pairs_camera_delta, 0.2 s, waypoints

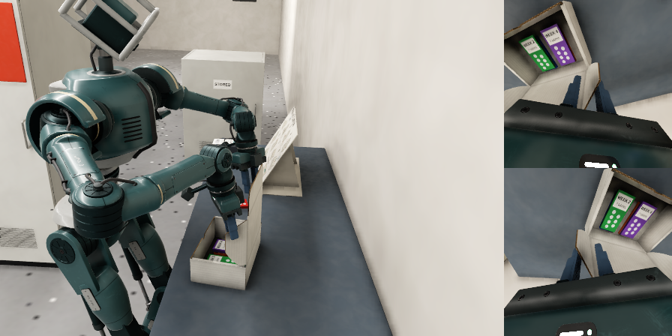R -52 160 1022, 15 87 46, -35 -39 85, 26. L -1 62 1259, 11 96 26, 70 -26 66, 26. Base. Camera 753, 4 -92 -40

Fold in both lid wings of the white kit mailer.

R: position x=+3 y=+0 z=-8 rotation rx=+0.3 ry=-8.0 rz=-3.5 grip=+2 | L: position x=+5 y=-4 z=+3 rotation rx=-0.3 ry=+7.7 rz=+3.4 grip=+2 | base forward=+0 left=+0 turn_left=+0.0
